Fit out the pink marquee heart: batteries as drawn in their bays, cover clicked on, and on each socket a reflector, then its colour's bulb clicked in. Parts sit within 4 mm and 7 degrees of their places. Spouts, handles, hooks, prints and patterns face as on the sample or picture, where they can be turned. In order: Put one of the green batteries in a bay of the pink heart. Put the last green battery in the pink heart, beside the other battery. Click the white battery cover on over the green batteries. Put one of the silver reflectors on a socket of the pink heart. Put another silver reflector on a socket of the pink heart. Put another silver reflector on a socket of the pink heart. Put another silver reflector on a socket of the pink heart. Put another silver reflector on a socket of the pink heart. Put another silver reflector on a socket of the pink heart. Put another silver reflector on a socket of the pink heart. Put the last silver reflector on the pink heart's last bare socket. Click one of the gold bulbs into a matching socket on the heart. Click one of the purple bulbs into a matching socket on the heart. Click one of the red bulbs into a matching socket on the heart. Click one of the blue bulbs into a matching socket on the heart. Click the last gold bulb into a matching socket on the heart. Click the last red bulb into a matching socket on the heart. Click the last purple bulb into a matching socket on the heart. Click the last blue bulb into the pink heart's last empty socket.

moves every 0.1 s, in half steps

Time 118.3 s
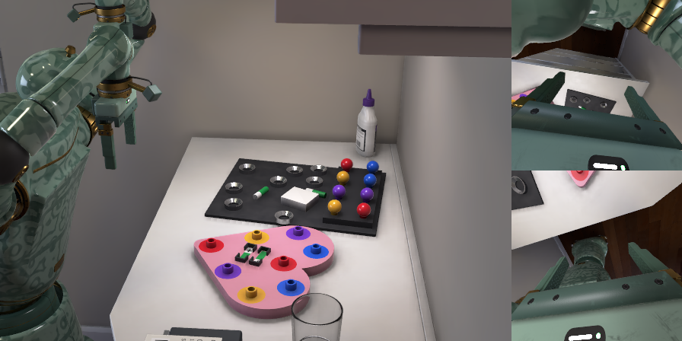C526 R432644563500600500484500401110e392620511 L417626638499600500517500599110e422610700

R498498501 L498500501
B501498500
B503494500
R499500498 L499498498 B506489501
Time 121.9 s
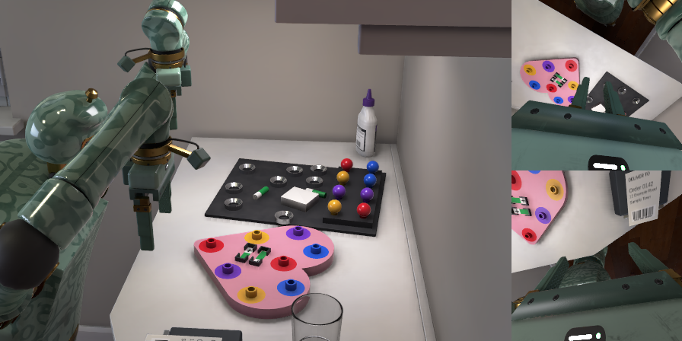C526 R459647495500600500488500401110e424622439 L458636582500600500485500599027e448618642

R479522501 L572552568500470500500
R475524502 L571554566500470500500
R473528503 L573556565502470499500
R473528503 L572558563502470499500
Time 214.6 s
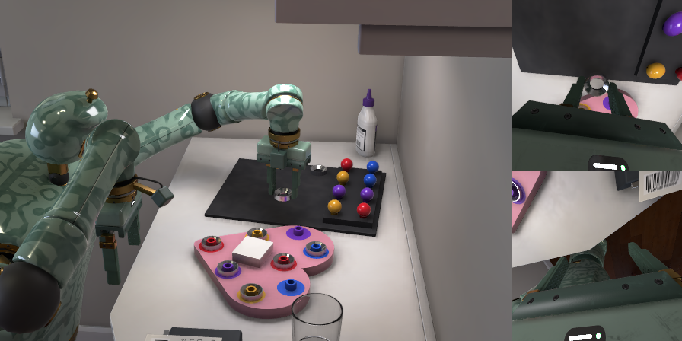C526 R444664496499600500488500401110e425633431 L515683591500600501593500463043e471651640

L536500401499482498500
L533506407499484498500
L522520438501490497500
L510528472
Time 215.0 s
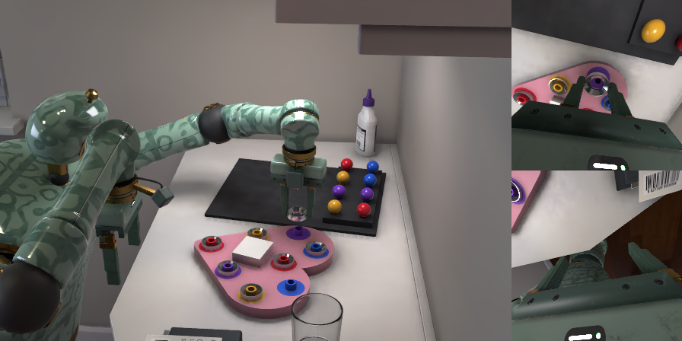C526 R444664496499600500488500401110e425633431 L522685569499600501597501475043e477652622

L503520493
L500508500
hold
hold
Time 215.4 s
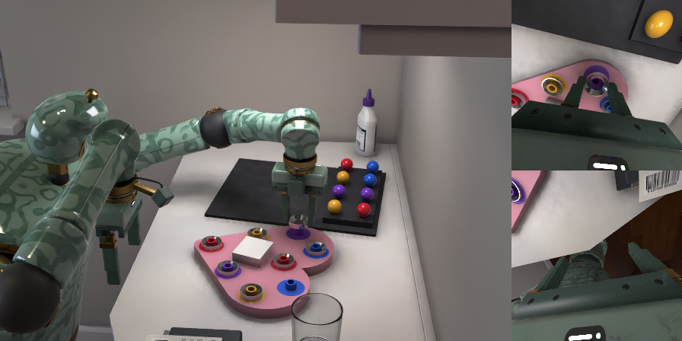C526 R444664496499600500488500401110e425633431 L523688568500600500597500475043e478654622

hold
hold
L498498501
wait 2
L498504501498500501500
L496512500
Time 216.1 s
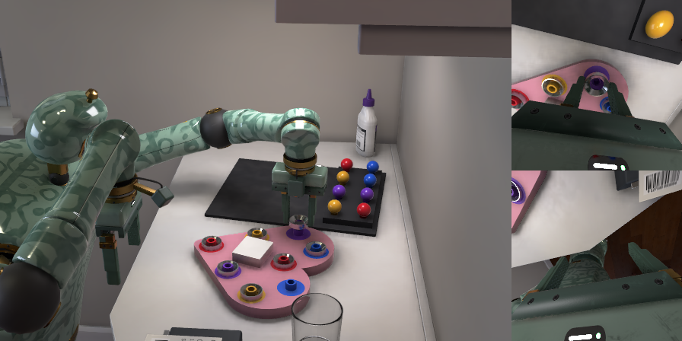C526 R444664496499600500488500401110e425633431 L523689568500600500597500475043e478654623

L497522499
L497526499
L498520501
L498514501
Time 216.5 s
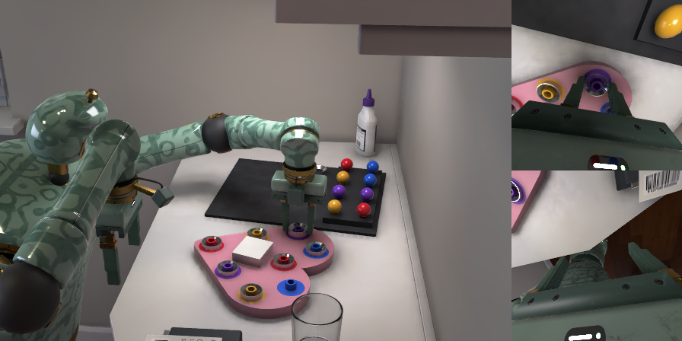C526 R444664496499600500488500401110e425633431 L523694568500600500597500475043e479657624

hold
hold
hold
L498500501500500500508
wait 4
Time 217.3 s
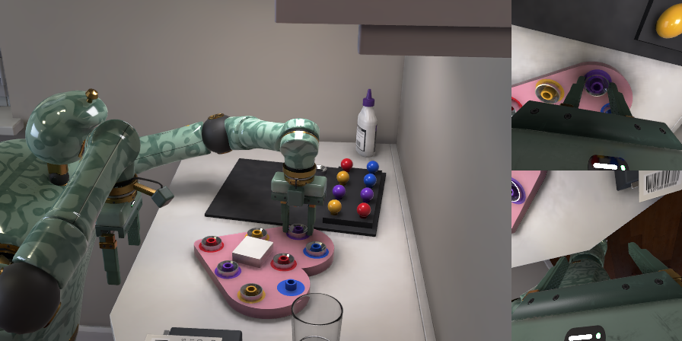C526 R444664496499600500488500401110e425633431 L522694568500600499597500475050e479658624

hold
L500498500
hold
L498488501
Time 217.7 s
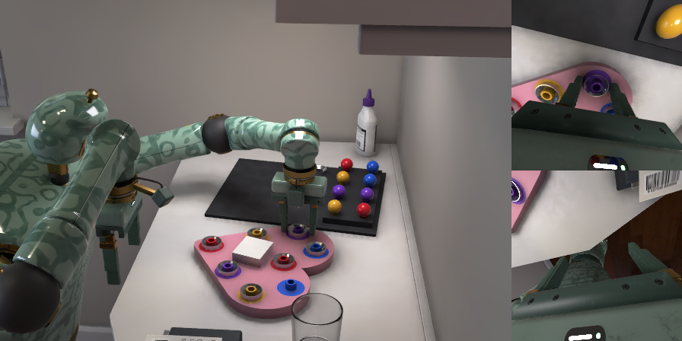C526 R444664496499600500488500401110e425633431 L523694568500600500597500475051e479658624

L499470503
L505458526
L511458562
L517470596
